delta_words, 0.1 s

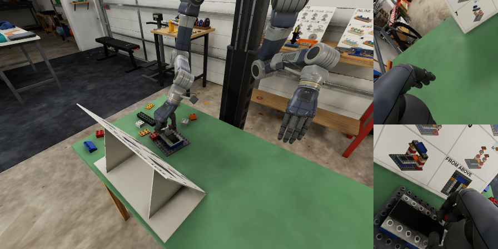R -99 519 588, 0 100 -1, -79 0 -61, 10, tips 17 30 106, 18 66 106, 7 43 74, -10 40 65, -22 39 59. L 332 398 461, 0 100 0, 56 0 83, 96, tips 15 12 123, 21 -106 124, 4 -106 125, -13 -107 122, -28 -104 102. Base. Camera 563, -1 63 77, 100 2 0

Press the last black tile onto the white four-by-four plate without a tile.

R down 2 near 1 tipaway 0 close 5t500504500i500497501m500500501r500500501l501500501 L right 0 B500500500
